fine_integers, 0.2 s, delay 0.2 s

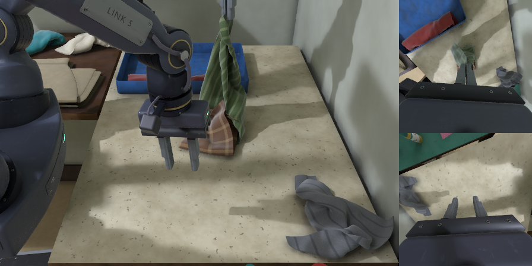R 432 -142 131, 10 -1 -99, -94 32 -10, 36. L 567 188 281, 5 -1 -100, 79 -61 5, 3. Base. Camera 398 -712 611, 9 80 -59, 99 -11 0
43193,-14246,13114,-17912,24868,-1092,3627,56698,18813,28121,27908,13752,704,252,0,0,0

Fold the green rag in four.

43193,-14250,13118,-17911,24866,-1091,3627,56697,18738,28144,27904,13757,706,324,0,1,0
